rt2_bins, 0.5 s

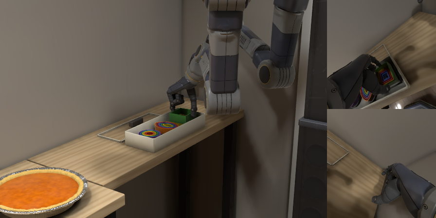R 489 -347 115, 0 0 -100, 100 0 0, 52, tips 15 1 125, 15 92 125, 7 44 74, -10 40 66, -21 39 60. L 420 -121 56, -4 -2 -100, -100 -1 4, 42, tips 15 -8 124, 15 -85 125, 7 -45 63, -10 -42 56, -22 -42 51. Base. Camera -519 1290 611, 56 -77 -31, -81 -58 -1

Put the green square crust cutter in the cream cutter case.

0 128 128 128 128 128 128 118 128 128 128 128 128 128 128 128 128 128 128 128 128 128 128 131 131 122 125 132 128 184 128 128 128 128 128 128 128 128 128 128 128 128 128 128 128 128 128 128
